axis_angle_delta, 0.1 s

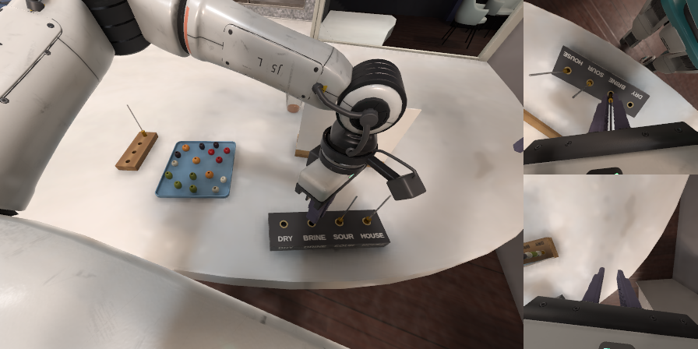R 599 -395 177, 0 0 -100, -24 -97 0, 30. L 364 -16 77, 0 0 -100, -87 50 0, 11. Base. Head 20 51. Camera 142 26 444, 60 22 -77, 34 -94 0

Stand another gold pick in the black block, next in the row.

left position: 0.0 0.1 -0.6; rotation: 0.31 -0.92 -0.25 0.1; gripper: 0.0
base: 0.0 0.0 0.0
